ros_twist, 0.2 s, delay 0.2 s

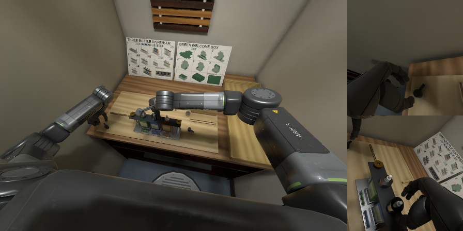R 423 162 168, 0 0 -100, 80 60 0, 40, tips 15 19 124, 23 74 125, 6 74 125, -10 40 65, -21 39 60. L 368 501 91, 0 0 -100, 50 -87 0, 36, tips 16 -22 124, 24 -73 126, 7 -72 126, -10 -41 66, -22 -39 59. Base. Camera 65 12 690, 56 8 -82, 15 -99 0

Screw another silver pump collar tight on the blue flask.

right_twist: {linear: {x: -0.044, y: -0.082, z: -0.002}, angular: {x: 0.00, y: 0.00, z: 0.00}}
right_gripper: {position: 0.040}
right_thumb: {thumb_x: 0.000, thumb_y: 0.000, thumb_z: 0.000}
right_index: {index_x: 0.000, index_y: 0.000, index_z: 0.000}
right_middle: {middle_x: 0.000, middle_y: 0.000, middle_z: 0.000}
right_ring: {ring_x: 0.000, ring_y: 0.000, ring_z: 0.000}
right_little: {little_x: 0.000, little_y: 0.000, little_z: 0.000}
left_twist: {linear: {x: -0.001, y: 0.005, z: -0.002}, angular: {x: 0.00, y: 0.00, z: 0.00}}
left_gripper: {position: 0.036}
left_thumb: {thumb_x: 0.000, thumb_y: 0.000, thumb_z: 0.000}
left_index: {index_x: 0.000, index_y: 0.000, index_z: 0.000}
left_middle: {middle_x: 0.000, middle_y: 0.000, middle_z: 0.000}
left_ring: {ring_x: 0.000, ring_y: 0.000, ring_z: 0.000}
left_little: {little_x: 0.000, little_y: 0.000, little_z: 0.000}
cmd_vel: {linear: {x: 0.000, y: 0.000}, angular: {z: 0.00}}
